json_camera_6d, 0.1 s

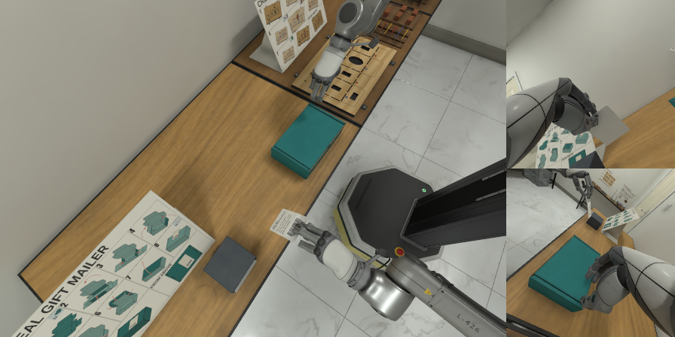R 241 -262 820, 4 40 92, -61 73 -29, 34, tips 14 25 134, 25 76 135, 7 76 135, -11 44 71. L 122 163 613, -65 -19 73, 49 63 60, 0, tips 18 -45 133, 25 -58 135, 7 -57 134, -11 -46 60. Base. Camera 1548, -4 -41 -91
{"right": {"position": [0.241, -0.262, 0.820], "rotation": [0.790, 0.548, -0.277, -0.612, 0.735, -0.293], "gripper": 0.034, "thumb": [0.014, 0.025, 0.134], "index": [0.025, 0.076, 0.135], "middle": [0.007, 0.076, 0.135], "ring": [-0.011, 0.044, 0.071]}, "left": {"position": [0.122, 0.163, 0.613], "rotation": [0.577, -0.755, 0.311, 0.495, 0.626, 0.603], "gripper": 0.000, "thumb": [0.018, -0.045, 0.133], "index": [0.025, -0.058, 0.135], "middle": [0.007, -0.057, 0.134], "ring": [-0.011, -0.046, 0.060]}, "base": [0.000, 0.000, 0.000]}

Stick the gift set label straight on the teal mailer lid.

{"right": {"position": [0.241, -0.263, 0.821], "rotation": [0.790, 0.548, -0.277, -0.612, 0.734, -0.293], "gripper": 0.034, "thumb": [0.014, 0.025, 0.134], "index": [0.026, 0.075, 0.135], "middle": [0.007, 0.076, 0.136], "ring": [-0.011, 0.044, 0.071]}, "left": {"position": [0.135, 0.118, 0.635], "rotation": [0.582, -0.752, 0.308, 0.487, 0.626, 0.609], "gripper": 0.000, "thumb": [0.016, -0.058, 0.128], "index": [0.023, -0.051, 0.132], "middle": [0.006, -0.051, 0.132], "ring": [-0.011, -0.046, 0.060]}, "base": [0.000, 0.000, 0.000]}
